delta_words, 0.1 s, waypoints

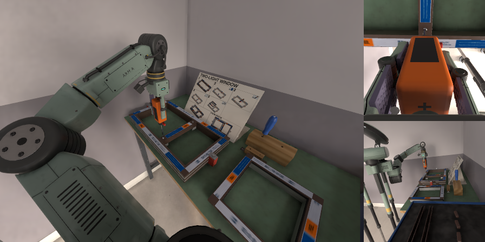R -97 292 444, -3 100 0, 65 1 -76, 41. Base. Camera 506, 0 61 79, 100 0 0

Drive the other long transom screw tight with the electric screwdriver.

R down 10 tipnear 1 close 10 B501501500
